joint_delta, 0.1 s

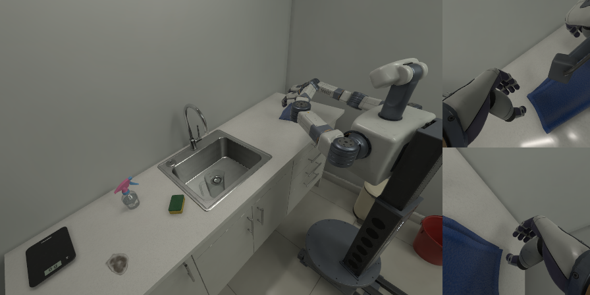R joints 74 25 -53 42 52 -40 -10, 856 -300 983, 38 -14 -91, 89 32 32, 42, tips 15 18 124, 21 75 125, 4 75 125, -12 76 122, -28 77 110. L joints 92 -14 -90 47 44 -85 83, 701 -114 1028, 18 7 -98, -92 -34 -19, 41, tips 15 -19 125, 21 -75 125, 4 -75 125, -12 -76 122, -28 -78 109. Torso joints 680. Camera -284 906 1755, 72 -32 -61, -48 -87 -12

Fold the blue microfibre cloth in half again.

R496508499520489494518501t500500500i500500500m500500500r500500500l500500500 L500509500513500501499501t500500500i500500500m500500500r500500500l500500500
